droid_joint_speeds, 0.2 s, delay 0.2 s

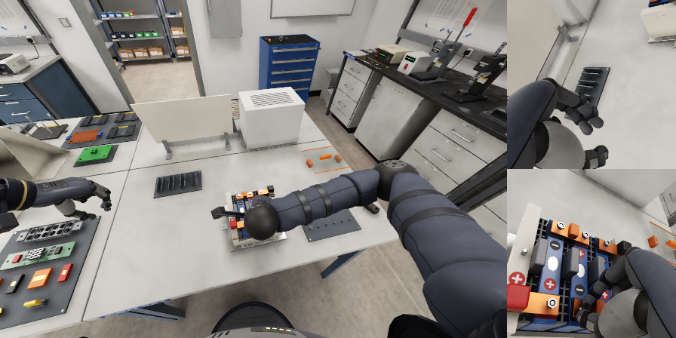R joints 71 22 -102 124 31 -101 116, 405 -31 127, 0 2 -100, 98 -20 -1, 0, tips 15 36 124, 16 56 125, 6 45 63, -10 42 56, -22 41 51. L joints 110 104 -112 121 97 -56 -21, 392 400 243, -1 0 -100, -82 57 0, 19, tips 15 -30 124, 24 -64 125, 7 -64 125, -10 -40 66, -22 -39 60. Torso joints 865. Base. Camera 129 -4 675, 67 -4 -74, -5 -100 0

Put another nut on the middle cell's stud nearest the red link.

[-0.02, -0.01, 0.00, -0.02, -0.02, 0.00, -0.01, 1.00, 0.000, 0.000, 0.000, 0.000, 0.000, 0.000, 0.000, 0.000, 0.000, 0.000, 0.000, 0.000, 0.000, 0.000, 0.000, 0.00, 0.00, 0.00, 0.00, 0.00, 0.00, 0.00, 0.80, 0.000, 0.000, 0.000, 0.000, 0.000, 0.000, 0.000, 0.000, 0.000, 0.000, 0.000, 0.000, 0.000, 0.000, 0.000, -0.001, 0.000, 0.000, 0.00]
